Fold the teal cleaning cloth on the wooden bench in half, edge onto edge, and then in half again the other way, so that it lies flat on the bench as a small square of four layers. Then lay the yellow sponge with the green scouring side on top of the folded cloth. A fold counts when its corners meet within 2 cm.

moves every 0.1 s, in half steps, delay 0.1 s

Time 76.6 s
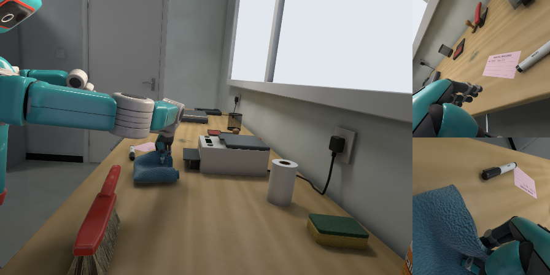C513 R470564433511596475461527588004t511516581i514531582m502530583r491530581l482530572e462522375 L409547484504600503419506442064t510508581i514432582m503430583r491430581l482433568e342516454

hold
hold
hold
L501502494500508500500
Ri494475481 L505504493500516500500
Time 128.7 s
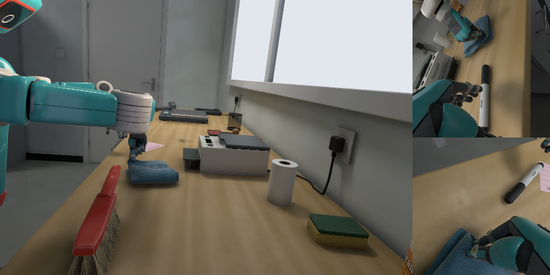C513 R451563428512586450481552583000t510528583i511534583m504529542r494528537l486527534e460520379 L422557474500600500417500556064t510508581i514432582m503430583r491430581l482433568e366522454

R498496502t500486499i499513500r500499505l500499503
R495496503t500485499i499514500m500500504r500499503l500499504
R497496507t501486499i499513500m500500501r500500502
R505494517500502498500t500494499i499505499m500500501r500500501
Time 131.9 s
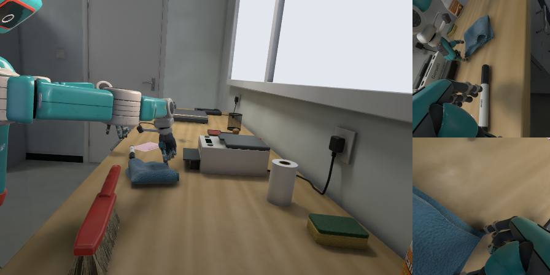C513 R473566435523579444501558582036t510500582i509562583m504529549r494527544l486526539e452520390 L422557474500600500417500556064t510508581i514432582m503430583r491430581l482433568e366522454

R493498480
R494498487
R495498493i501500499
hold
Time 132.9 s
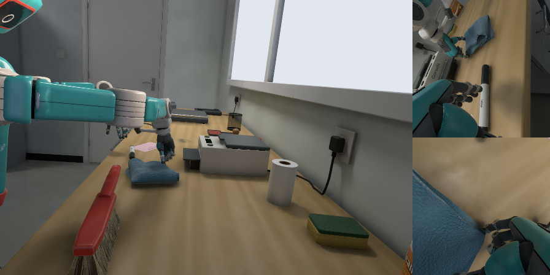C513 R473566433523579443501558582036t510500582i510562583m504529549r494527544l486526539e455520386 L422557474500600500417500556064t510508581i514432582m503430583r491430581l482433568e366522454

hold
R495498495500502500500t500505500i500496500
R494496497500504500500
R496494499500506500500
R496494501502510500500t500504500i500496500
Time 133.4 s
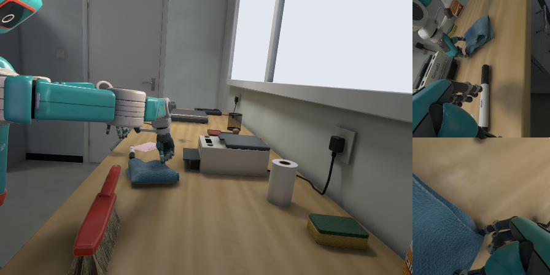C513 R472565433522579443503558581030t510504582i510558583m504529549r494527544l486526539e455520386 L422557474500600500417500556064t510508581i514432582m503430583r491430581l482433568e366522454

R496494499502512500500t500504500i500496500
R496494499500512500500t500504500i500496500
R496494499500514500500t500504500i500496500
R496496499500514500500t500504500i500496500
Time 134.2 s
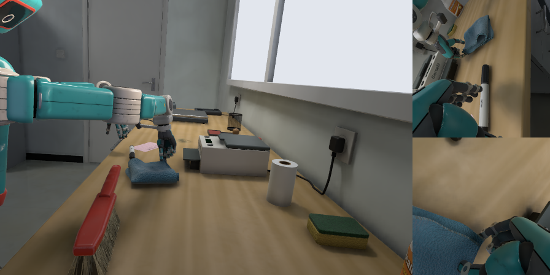C513 R472564435510579440518558580017t510513582i510549583m504529549r494527544l486526539e452519390 L422557474500600500417500556064t510508581i514432582m503430583r491430581l482433568e366522454

R498496498500508500500t500504500i500494500
Rt500504500i500494500
R497498495500502500500t500505500i500494500
R497498495i500494500
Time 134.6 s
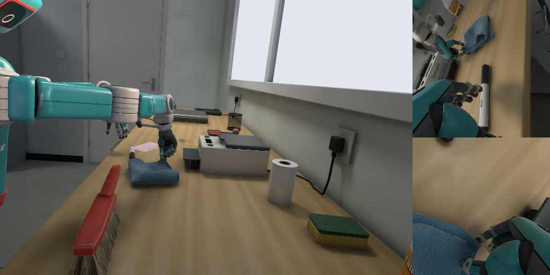C513 R472563436507579439522558579009t510517582i510542583m504529549r494527544l486526539e450519392 L422557474500600500417500556064t510508581i514432582m503430583r491430581l482433568e366522454

R497498495t499504500i500493500
R496498497t500505500i501493499
Rt500505500i501493499
R497500493t500506499i501494498
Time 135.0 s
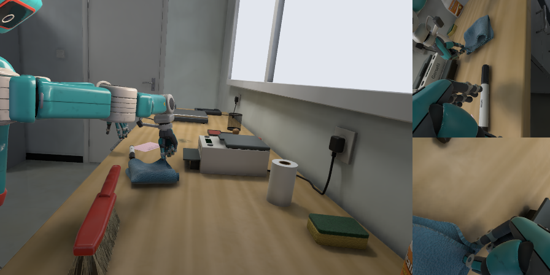C513 R472563437507579439522558578002t510521583i511536583m504529549r494527544l486526539e449519393 L422557474500600500417500556064t510508581i514432582m503430583r491430581l482433568e366522454

Rt500508499i501494498
Rt500508499i501497499
R495498493t500511497i501491497m500500499r500500499
Rt501518493i503484493m500500498r500500498l501500499
Rt502521491i504480490l501500498
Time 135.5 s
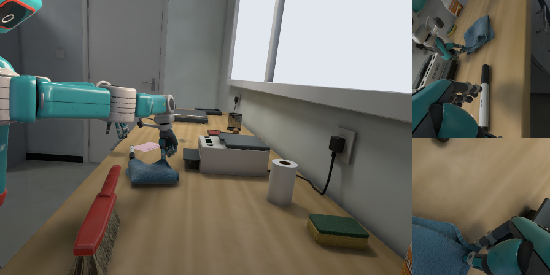C513 R472563437507579439522558578000t510522583i511534583m504529549r494527544l486526539e448519394 L422557474500600500417500556064t510508581i514432582m503430583r491430581l482433568e366522454

Ri504481490m500500498r500500498
Rm500500498r500500498
R496498489m500500498l500500498
Rm500500498r500500498
Rm500500498
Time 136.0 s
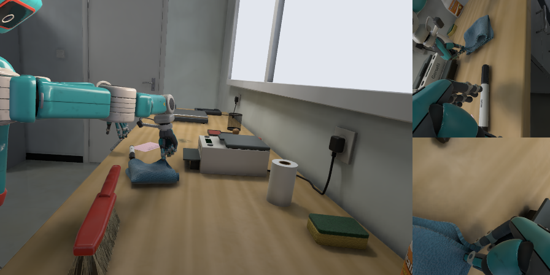C513 R472563437507579439522558578000t510523583i511534583m504529546r494527541l486526536e449519394 L422557474500600500417500556064t510508581i514432582m503430583r491430581l482433568e366522454

R496498491m500500498r500500498l500500499
Rm500500498
Rm500500498l500501499
R496494489502498500500m500500498r500501499
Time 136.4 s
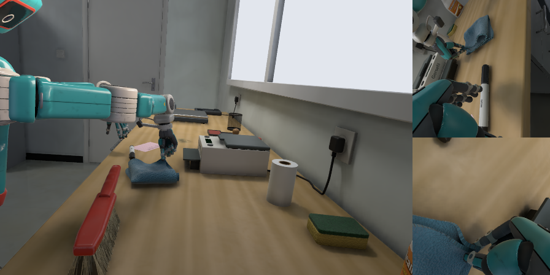C513 R472563436507579439522558578000t510523583i511534583m504529544r494527538l486526535e449519393 L422557474500600500417500556064t510508581i514432582m503430583r491430581l482433568e366522454

R497484485506494503500
R497478481507492505500l500501499
R498476477507490505500
R497478475507490505500r499501499
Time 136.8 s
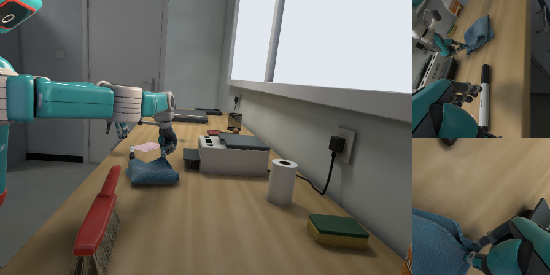C513 R472561435508581442518556581000t510523583i511534583m504529542r494527538l486527534e453518389 L422557474500600500417500556064t510508581i514432582m503430583r491430581l482433568e366522454

R497482471509490506500
R499486471509490506500
R499488473507492505500
R498490479506494503500
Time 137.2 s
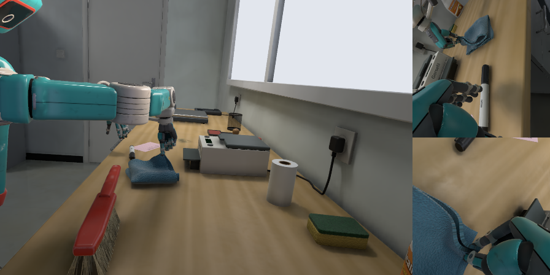C513 R472557430509585448510551585000t510523583i511534583m504529542r493528537l486528533e459516380 L422557474500600500417500556064t510508581i514432582m503430583r491430581l482433568e366522454

hold
hold
hold
hold
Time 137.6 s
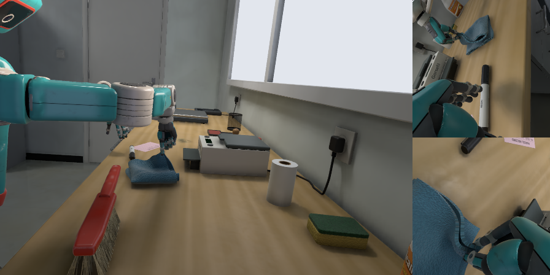C513 R472556428509586450507549587000t511523583i511534583m504529542r493528537l486528533e461516377 L422557474500600500417500556064t510508581i514432582m503430583r491430581l482433568e366522454

hold
R498500500
R498500502
hold
hold
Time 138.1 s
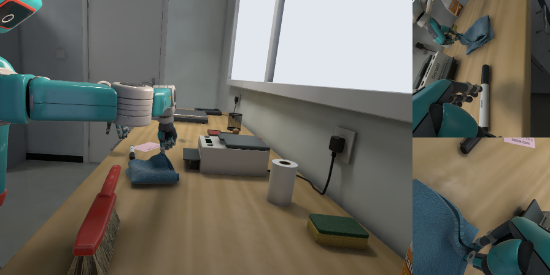C513 R472556428509586450507550587000t511523583i511534583m504529542r493528537l486528533e461516378 L422557474500600500417500556064t510508581i514432582m503430583r491430581l482433568e366522454

hold
R499506506496504497500
R499516518493508497500
R498520524491510494500
R498522524491510492500
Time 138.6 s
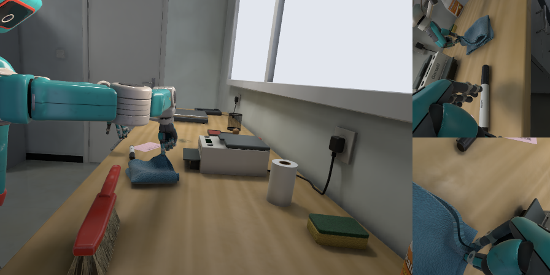C513 R472558431508585447510552585000t510523583i511534583m504529542r493528537l486528533e459517382 L422557473500600500417500556064t510508581i514432582m503430583r491430581l482433568e366522454

R498524520493508493500
R497526516495508495500
R498526512495506495500
R497524507495506495500e426512559
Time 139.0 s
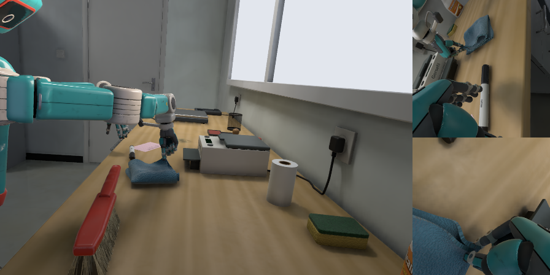C513 R473563436508581442518556581000t510523583i511534583m504529542r493528537l486528533e451519391 L422557474500600500417500556064t510508581i514432582m503430583r491430581l482433568e366522454

R494514497e439510545
Re470506521
hold
hold
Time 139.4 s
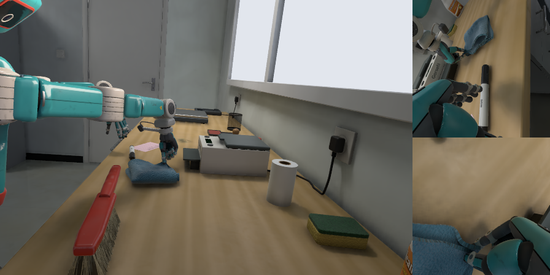C513 R472567438509579440521558579000t510523583i511534583m504529542r493528537l486528533e440521400 L421557474500600500417500556064t510508581i514432582m503430583r491430581l482433568e366522454

hold
R496498489t502515494i503487494m500500501r500500501l500500501
R498496489t501502498i500502499m500500504r500500502l501498502e511498494
R498494489t500491499i499515500r500499504l501498505e521496488
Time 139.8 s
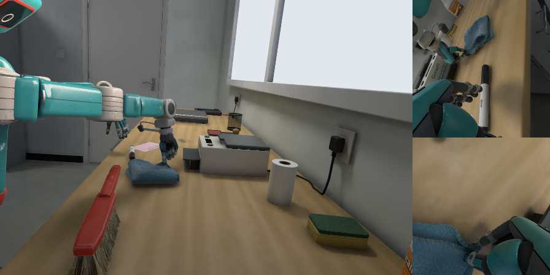C513 R472567438509579440521558579000t510523583i511534583m504529542r493528537l486528534e439521400 L422557474500600500417500556064t510508581i514432582m503430583r491430581l482433568e366522454

R496492489t501488500i499517500m500500504r500498505e520498490
R494492491502500500500t501487500i499517499e516496491
R493486495506500501500t501493500i500507500l500500502e521492488
R492478499512502502500t500498500i500501500m500500502r500500501
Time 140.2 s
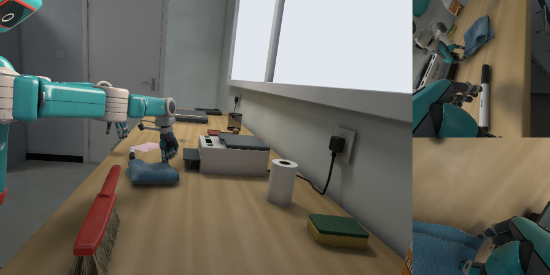C513 R473566438508580440521557579017t510512582i510550583m504529547r493526542l486526538e443520398 L422557474500600500417500556064t510508581i514432582m503430583r491430581l482433568e366522454

R494466491513512505500t500501500
R496458479511522506500
R497460473509530506500
R500466469507534505500
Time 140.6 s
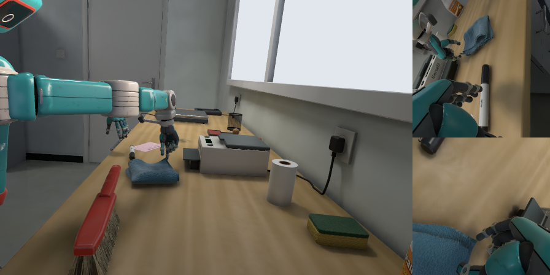C513 R472559438501584446526552582020t510511582i510551583m504529548r493526543l486526539e451515391 L422557474500600500417500556064t510508581i514432582m503430583r491430581l482433568e366522454

R504478468505536507500
R508490467503536507500
R508496467501536506500
R509498465501536506500
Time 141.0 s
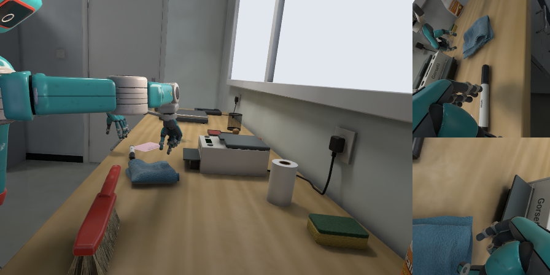C513 R473555432484586452545550574019t510511582i510551583m504529548r493526543l486526539e457513383 L422557474500600500417500556064t510508581i514432582m503430583r491430581l482433568e366522454

R511498465501536504500
R510498467501536504500e510494478
R512498468501536506500
R514500470500536508500
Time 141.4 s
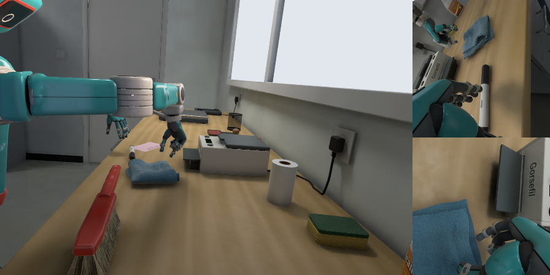C513 R475554426468585459561552560019t510511582i510551583m504529548r493527543l486526539e461512377 L422557474500600500417500556064t510508581i514432582m503430583r491430581l482433568e366522454

R519504473500534508500
R523510476500534510500
R526512479498534512500
R526514480498532512500
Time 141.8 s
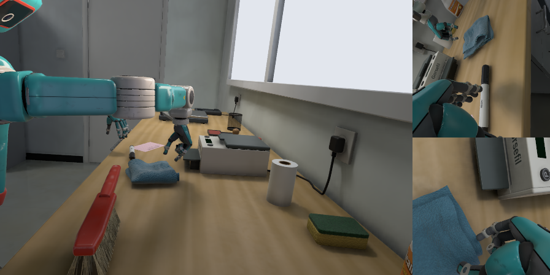C513 R480555421453583469571556543019t510511582i510551583m504529548r493527543l486526539e463513373 L422557474500600500417500556064t510508581i514432582m503430583r491430581l482433568e366522454

R519522485499524508500
R510528490499514504500
R501530492500506502500
R497526495
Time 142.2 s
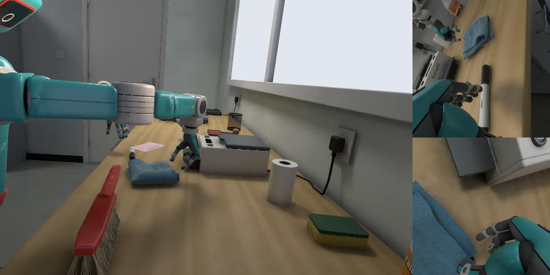C513 R485560419443579478574561529019t510511582i510551583m504529548r493527543l486526539e462516375 L422557474500600500417500556064t510508581i514432582m503430583r491430581l482433568e366522454

R495516495
hold
hold
hold
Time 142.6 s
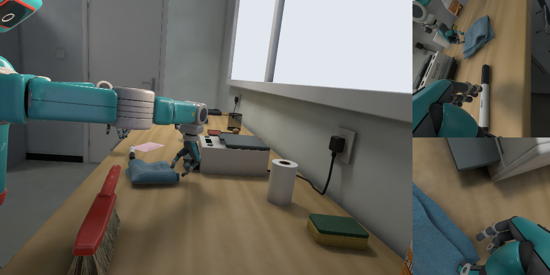C513 R485564418442579478574562528019t510511582i510551583m504529548r493527543l486526539e462518376 L422557474500600500417500556064t510508581i514432582m503430583r491430581l482433568e366522454

hold
hold
R493498497
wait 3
R494498489
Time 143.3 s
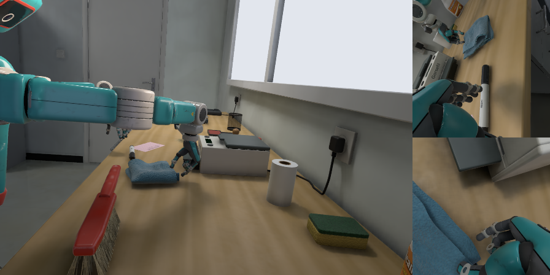C513 R485564418443579478574562528019t510511582i510551583m504529548r493527543l486526539e462518375 L422557474500600500417500556064t510508581i514432582m503430583r491430581l482433568e366522454

R493500482
R489500482
R485500485
R482498488
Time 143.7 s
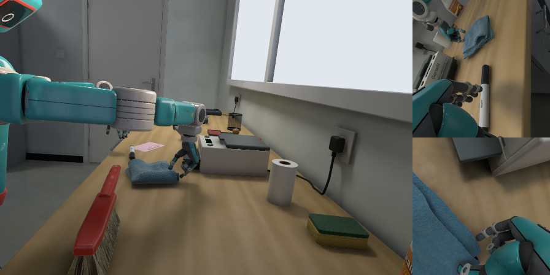C513 R483564416443579478574561528019t510511582i510551583m504529548r493527543l486526539e463518372 L422557474500600500417500556064t510508581i514432582m503430583r491430581l482433568e366522454

R479498490
R481498492
R485496493
R489496496
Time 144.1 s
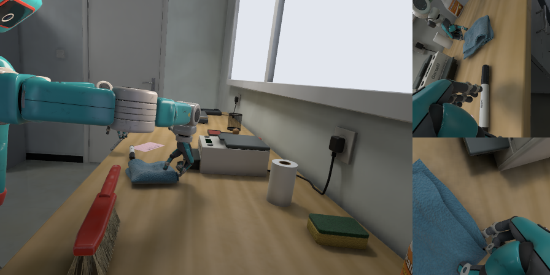C513 R480564415443579478574561528019t510511582i510551583m504529548r493527543l486526539e465518368 L422557474500600500417500556064t510508581i514432582m503430583r491430581l482433568e366522454

hold
R496498497
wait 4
R498500498
hold
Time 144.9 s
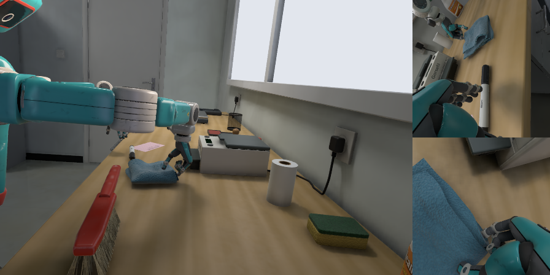C513 R480564414443579478574561528019t510511582i510551583m504529548r493527543l486526539e465518367 L422557474500600500417500556064t510508581i514432582m503430583r491430581l482433568e366522454

R498498500
hold
R496498497
hold
Rt500505500i500495500
hold
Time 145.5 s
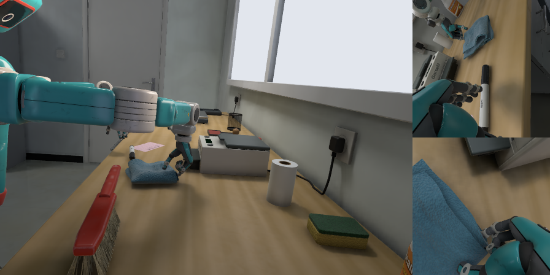C513 R480564415443579478574561528019t510511582i510551583m504529548r493527543l486526539e465518368 L422557474500600500417500556064t510508581i514432582m503430583r491430581l482433568e366522454

Ri500495500
Rt500504500i500495500
Rt500504500i500495500
Rt499504500i500495500
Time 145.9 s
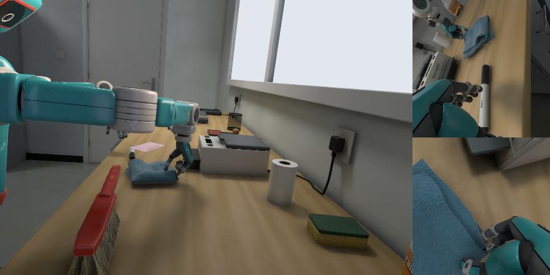C513 R480564415443579478574561528012t510516582i510545583m504529548r493527543l486526539e465518368 L422557474500600500417500556064t510508581i514432582m503430583r491430581l482433568e366522454

Rt500504500i501495500
Rt500504500i501495500
Rt500505500i501494500
Rt500505500i500494500
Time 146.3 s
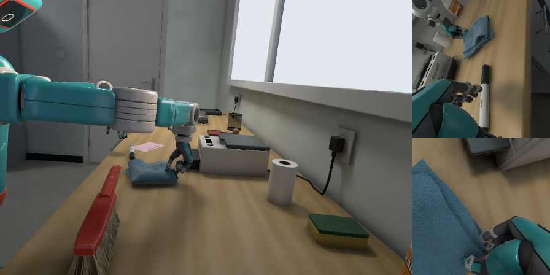C513 R480564415443579478574561528004t510520582i511540583m504529548r493527543l486526539e465518368 L422557474500600500417500556064t510508581i514432582m503430583r491430581l482433568e366522454

Rt500506500i501494499
Rt500507499i501493498
Rt500509499i501493498
hold
